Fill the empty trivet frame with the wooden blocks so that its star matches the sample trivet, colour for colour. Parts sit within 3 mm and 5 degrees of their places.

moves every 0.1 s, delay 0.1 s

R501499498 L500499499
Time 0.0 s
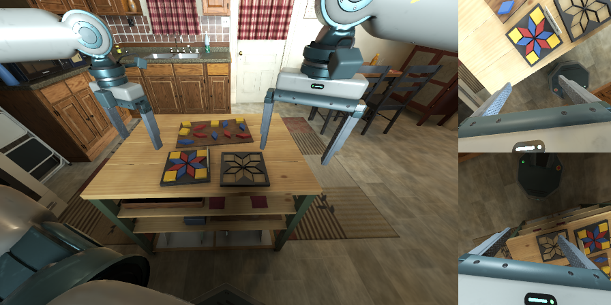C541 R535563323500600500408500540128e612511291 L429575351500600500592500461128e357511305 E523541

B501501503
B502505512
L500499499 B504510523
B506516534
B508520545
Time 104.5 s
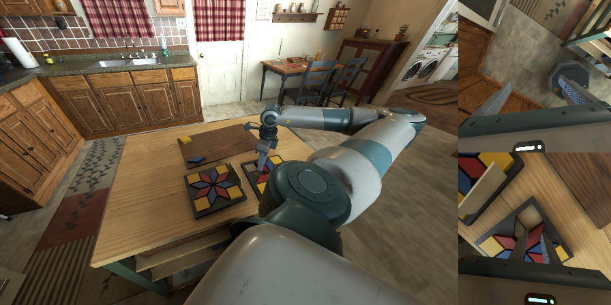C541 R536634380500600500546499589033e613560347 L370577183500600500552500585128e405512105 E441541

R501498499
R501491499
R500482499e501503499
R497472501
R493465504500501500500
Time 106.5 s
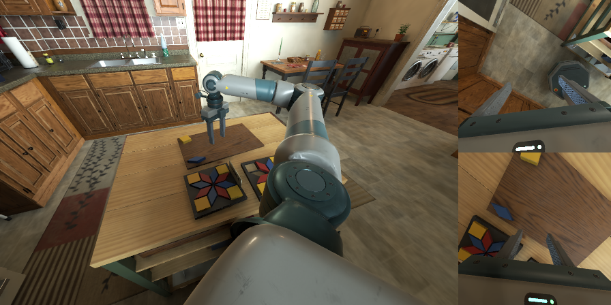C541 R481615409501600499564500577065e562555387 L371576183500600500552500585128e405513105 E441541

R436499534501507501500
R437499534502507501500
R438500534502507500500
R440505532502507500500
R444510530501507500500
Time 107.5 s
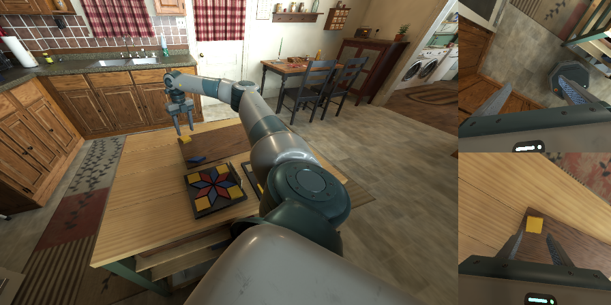C541 R437621433501600499576500565065e512556393 L371576182500600500552500585128e406512104 E441541

R497510503
hold
hold
R500500500
hold
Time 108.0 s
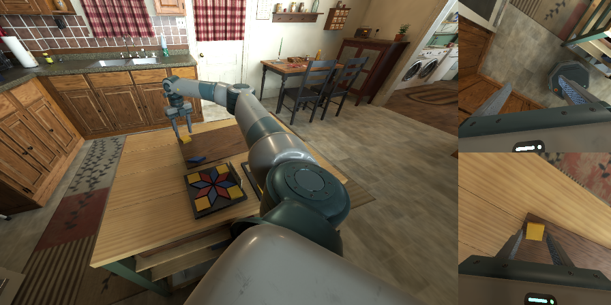C541 R435625435500600500577500564065e509558393 L371576182500600500552500585128e406513104 E441541

hold
hold
R501505500
R501511500
R501516500
R501517499
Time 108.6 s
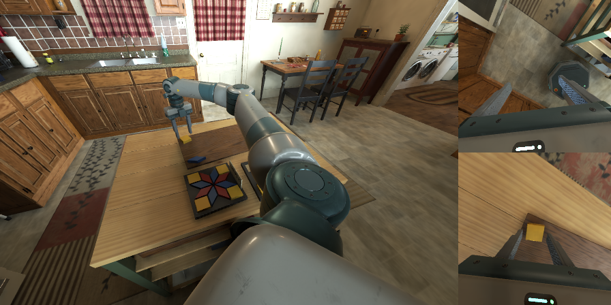C541 R435627435500600500577500564065e509558393 L371576182500600500552500585128e406512105 E441541

R501514499
R501509499
R501505499
hold
hold
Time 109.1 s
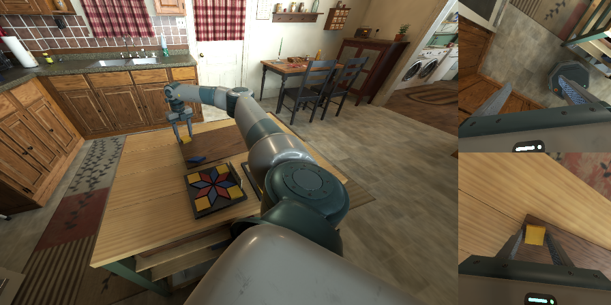C541 R435632435500600500577500564065e509561392 L371576182500600500552500585128e406512104 E441541

R501499500500500500475
hold
hold
hold
R501498499
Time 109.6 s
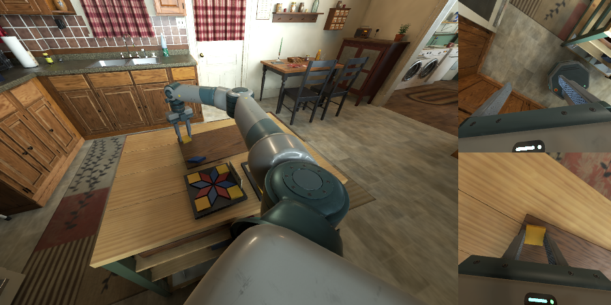C541 R435632435500600500577500564050e509561392 L371576182500600500552500585128e406512104 E441541

R501491499
R501483499
R504472497500499500500
R507465495500497500500
R515460491500494500500
R524460486500491500500
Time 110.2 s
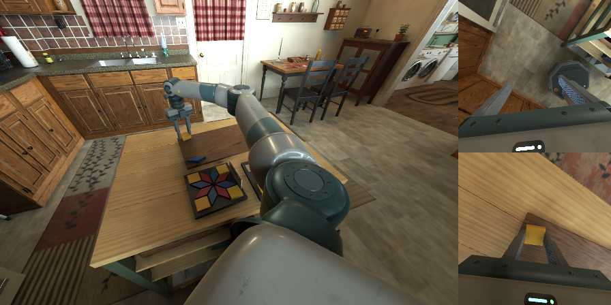C541 R435626434500600500576500565050e510558393 L371576182500600500552500585128e406512104 E441541

R535463480499488500500e540483503
R544469473499484500500
R553477468499481500500
R560485464499478499500
R564492461499477499500
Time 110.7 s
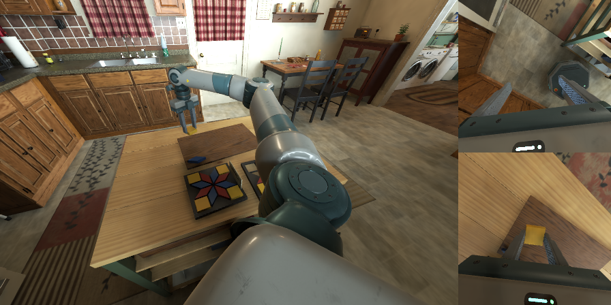C541 R448613427500600501563499577050e527553394 L371576182500600500552500585128e406513104 E441541

R566496460499476499500
R566498459499476500500
R567500459498476499500
R567500459498476499500
R566500459499475499500
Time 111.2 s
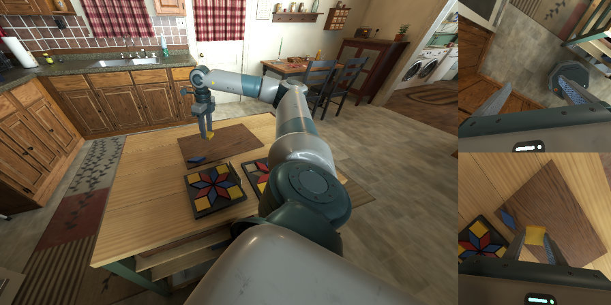C541 R473611412500600501536499593050e555554390 L371576182500600500552500585128e405513105 E441541

R566500459499475499500
R566501459499475500500
R566504460499476500500e563505465
R565508460499476500500e562507461
R562514462499477499500e558509458 Le499500501
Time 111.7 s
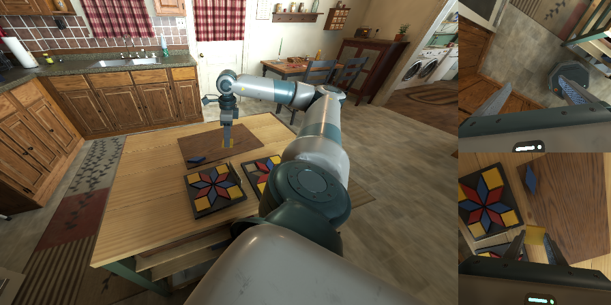C541 R498611396500600501503499600050e581555378 L371576183500600500552500585128e405512105 E441541

R557519465499479499500e553508457
R548524470499482499500e545506460
R539527475499486500500e535504465
R528527482499490500500e526504473
R519525487499493500500e516503482
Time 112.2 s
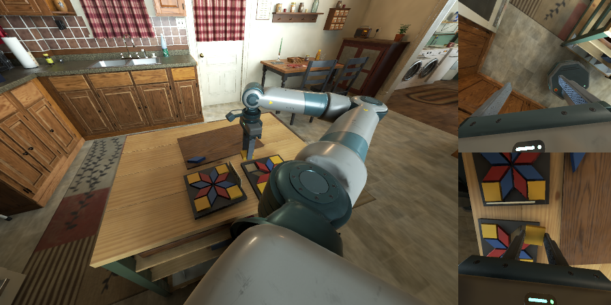C541 R519619384500600501476499597050e601558362 L371576183500600500552500585128e405513105 E441541

R511520493e509500490
R505514496e505498495
R503508498e501499498
hold
R501501499
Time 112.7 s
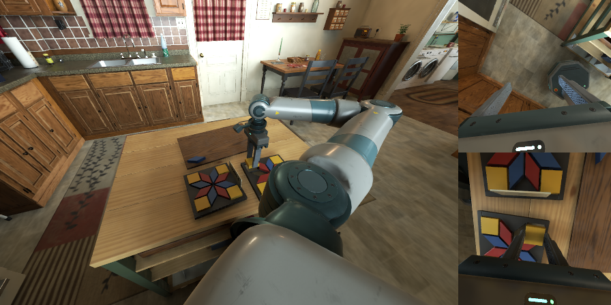C541 R524626380500600500470500595050e606558357 L370576183500600500552500585128e405512105 E441541

hold
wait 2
R500503500
R500507500
R500510500
R500511499
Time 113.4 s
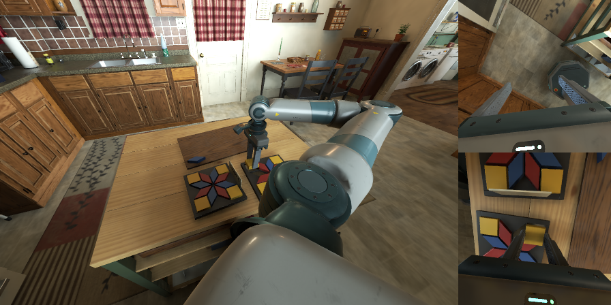C541 R524628381500600500470500595050e606559357 L371576183500600500552500585128e405513105 E441541

R500511499
R501510499
R500507499
R500505500500500500510
R501502500500500500507
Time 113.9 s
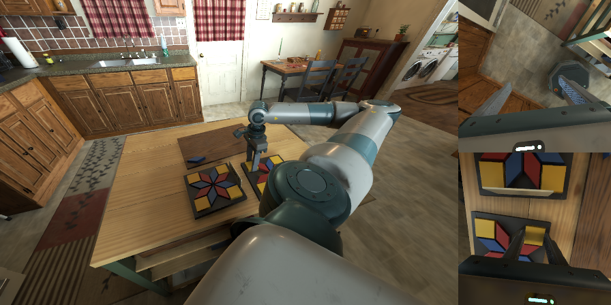C541 R524632380500600500470500595050e605558358 L371576183500600500552500585128e405512105 E441541

R501501500
hold
R501498499
R500491499
R499482499
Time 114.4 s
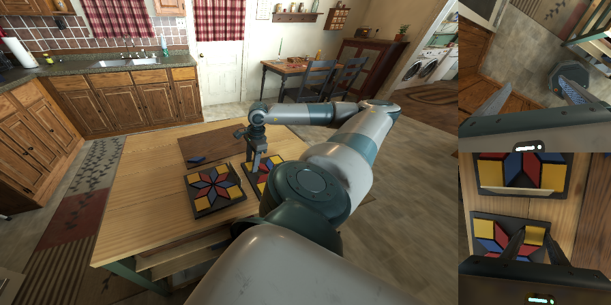C541 R524633381500600500470500595057e605558358 L371576183500600500552500585128e405513105 E441541

R496472500e498501503
R492464501500499500500e493501508
R483462503500497500500e486501516
R473464504500495500492e474499526
R461470506500493500500e463497535
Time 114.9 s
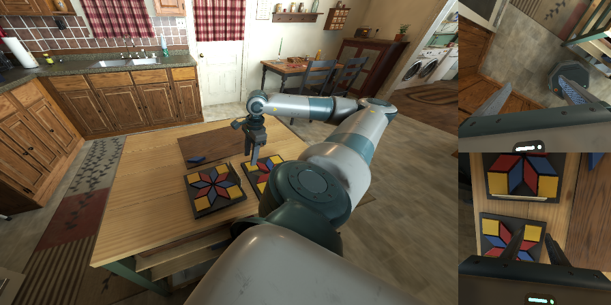C541 R521621381500600500468500595057e604558360 L370576183500600500552500585128e405512105 E441541

R451477508500491500500e453495541
R442485510500490500500e445494544
R436492510500489500500
R433496510500489500500
R432498510500489500500
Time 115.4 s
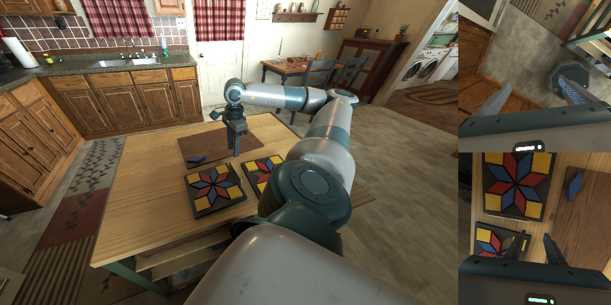C541 R500614385500600500457500590049e586557375 L371576183500600500552500585128e405513105 E441541

R432499511501489501500
R432501511501489501500
R435506510501489501500
R439511509500489500500
R448516508500491500500e447501514
